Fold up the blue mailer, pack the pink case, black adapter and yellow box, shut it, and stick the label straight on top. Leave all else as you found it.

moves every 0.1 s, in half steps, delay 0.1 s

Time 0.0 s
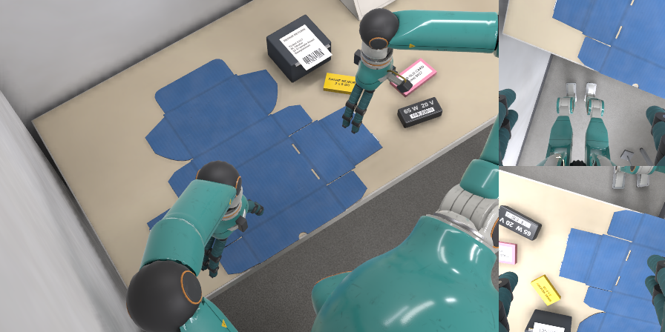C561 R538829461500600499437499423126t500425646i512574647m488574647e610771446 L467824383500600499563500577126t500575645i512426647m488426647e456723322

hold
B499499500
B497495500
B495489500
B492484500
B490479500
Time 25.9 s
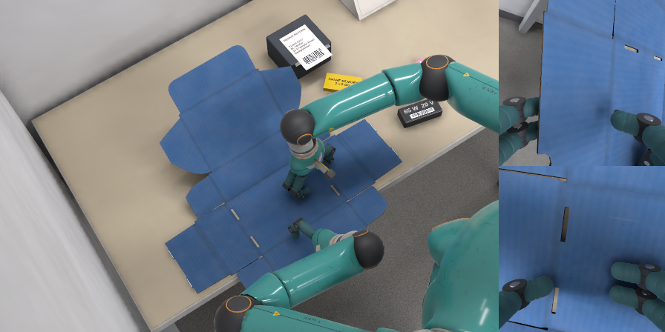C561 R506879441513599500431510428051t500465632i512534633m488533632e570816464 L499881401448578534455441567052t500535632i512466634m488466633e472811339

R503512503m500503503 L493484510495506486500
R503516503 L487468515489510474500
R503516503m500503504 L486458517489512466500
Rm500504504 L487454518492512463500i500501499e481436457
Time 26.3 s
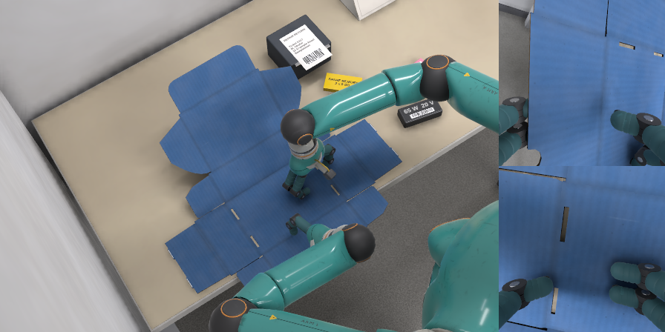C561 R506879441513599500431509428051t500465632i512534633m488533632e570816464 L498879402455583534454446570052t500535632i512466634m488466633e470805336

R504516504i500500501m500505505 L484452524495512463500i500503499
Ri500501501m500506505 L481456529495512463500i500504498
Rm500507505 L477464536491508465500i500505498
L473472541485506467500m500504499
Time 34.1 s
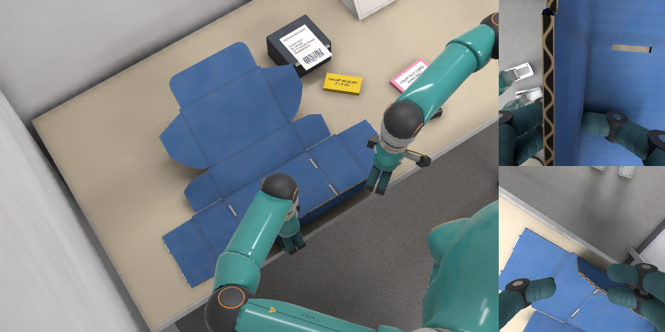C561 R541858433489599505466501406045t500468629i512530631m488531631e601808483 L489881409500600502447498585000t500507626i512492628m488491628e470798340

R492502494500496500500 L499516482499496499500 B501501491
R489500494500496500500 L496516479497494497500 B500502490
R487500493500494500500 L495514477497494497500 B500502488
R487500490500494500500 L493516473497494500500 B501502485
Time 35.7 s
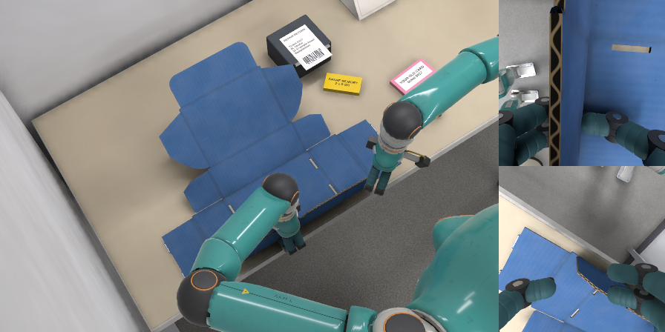C561 R540858433489599505466501406045t500468629i512530631m488531631e607809474 L489881409499600501447498585000t500507626i512492628m488491628e458794346

R482500487500492500500 L491514465497490500500 B501503478
R482500490500492500500 L493516467499492499500 B501503480
R482500490500492500500 L493516470499492499500 B501503481
R485500490500494500500 L495514472499492499500 B501503483
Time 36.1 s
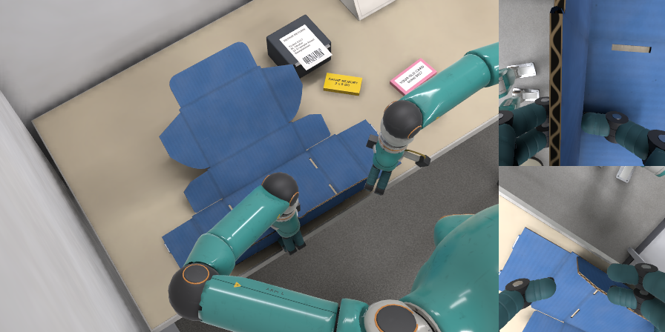C561 R540858433489599505466501406045t500468629i512530631m488531631e610809471 L489881409499600502447498585000t500507626i512492628m488491628e454793348

R486502491500494500500 L495514474496494499500 B501502485
R487502493500494500500 L495516477496494499500 B501502487
R489500494500496500500 L496514479499494499500 B500501489
R493500496500496500500 L497514483499496499500t500488493m500508496 B500501491
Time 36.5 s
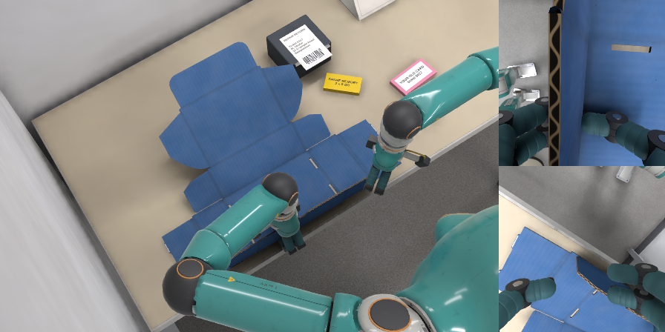C561 R540858433489599505466501406045t500468629i512530631m488531631e611809469 L489881409499600501447499585000t500507626i512492628m488491628e452792350

R494500497 L499516484 B500501493
R496502499 B500501495
L502514493499498499500
L503514494
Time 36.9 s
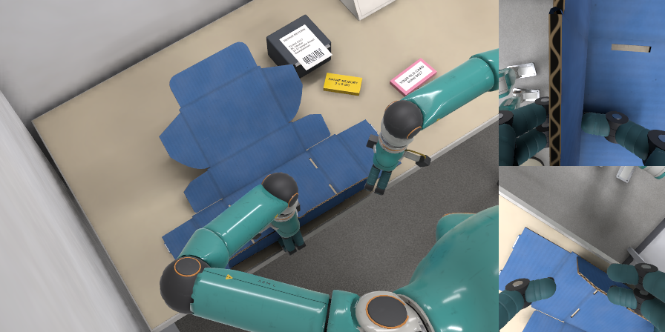C561 R540858433489599505466501406045t500468629i512530631m488531631e612809468 L489881409499600501448499585000t500507626i512492628m488491627e451792351

R500500500
hold
hold
R503510511t500497503i500506506m500506506 L500506500500500500500
R508520523t500493511i500511515m500510515 L500510500
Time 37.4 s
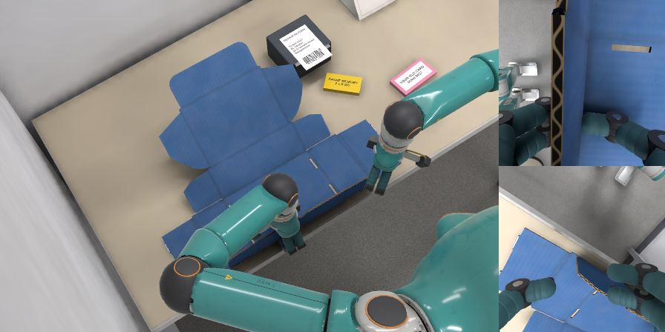C561 R540858433489599505466501406045t500468629i512530631m488531631e612809468 L489881409499600502447498585000t500507626i512492628m488491627e451792350

R510526527t500479515i500517513m500517513 L500514500
R510524527t500474512i500525509m500525509 L500516500
R508524526t500473505i500523503m500523503
R508524528500502500500t500477501i500523501m500523501 L500516500
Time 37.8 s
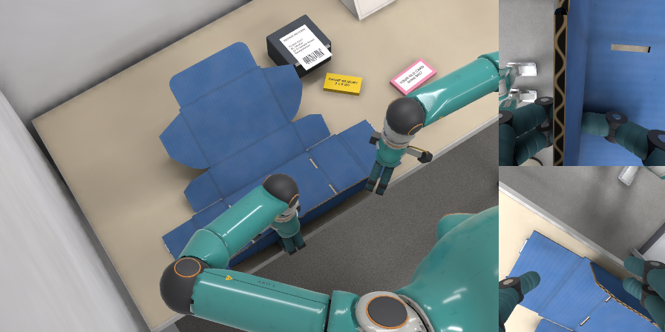C561 R543864438489599505466501406093t500444646i512555647m488555646e617811468 L489881409499600502448497585000t500507626i512491628m488491627e451792350

R505522531t500486500
R498518535t500492500i500508500m500509500
R482508545t500498500i500503500m500503500
R465498556499498499500
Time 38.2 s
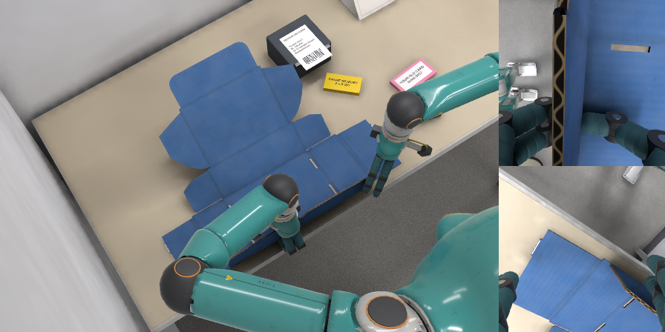C561 R543868445489599505465501406126t500425646i512574647m488574647e621813468 L489881409499600502448497585000t500507626i512491628m488491627e451792350

R448492556497496497500
R436494546493494496500
R429496525493494496500 L500516497
R425498506493494496500m500498501
